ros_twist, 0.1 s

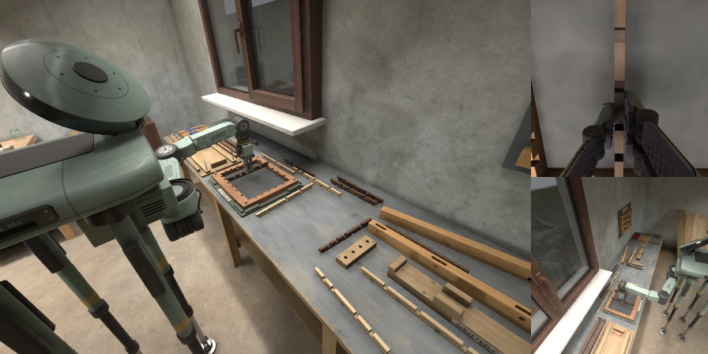R 648 378 60, 0 0 -100, 0 -100 0, 9. Base. Camera 187 -646 672, 41 75 -52, 83 -54 -12

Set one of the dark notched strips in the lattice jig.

twist: {linear: {x: 0.001, y: -0.002, z: -0.024}, angular: {x: 0.00, y: 0.00, z: 0.00}}
gripper: {position: 0.000}
cmd_vel: {linear: {x: 0.000, y: 0.000}, angular: {z: 0.00}}
